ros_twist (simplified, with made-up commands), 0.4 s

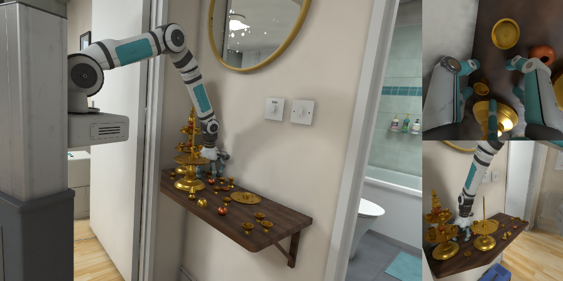R 659 -142 25, 23 5 -97, -52 85 -8, 85, tips 0 -51 147, 48 -16 147, 30 41 147, -30 41 147, -48 -16 147. Base. Camera -397 -694 384, 87 46 -16, 48 -87 9

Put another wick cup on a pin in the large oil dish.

twist: {linear: {x: -0.003, y: 0.000, z: 0.002}, angular: {x: 0.00, y: 0.03, z: 0.00}}
gripper: {position: 0.074}
thumb: {thumb_x: 0.000, thumb_y: 0.018, thumb_z: 0.000}
index: {index_x: -0.018, index_y: 0.005, index_z: 0.000}
middle: {middle_x: -0.013, middle_y: -0.015, middle_z: -0.001}
ring: {ring_x: 0.012, ring_y: -0.015, ring_z: 0.000}
little: {little_x: 0.017, little_y: 0.005, little_z: 0.000}
cmd_vel: {linear: {x: 0.000, y: 0.000}, angular: {z: 0.000}}
